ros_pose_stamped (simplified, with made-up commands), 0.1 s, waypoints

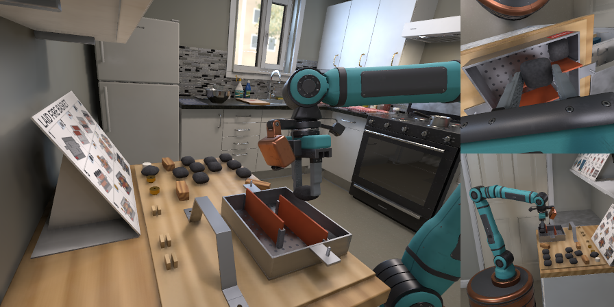R 423 -33 113, -6 28 -96, -21 94 28, 47. Camera 716 420 355, -22 -92 -32, -98 20 7
pose: {position: {x: 0.4232, y: -0.0328, z: 0.1133}, orientation: {x: 0.109, y: -0.984, z: -0.143, w: 0.016}}
gripper: {position: 0.0474}

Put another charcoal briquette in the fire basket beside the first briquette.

pose: {position: {x: 0.4214, y: -0.0171, z: 0.0633}, orientation: {x: 0.109, y: -0.984, z: -0.140, w: 0.016}}
gripper: {position: 0.0451}
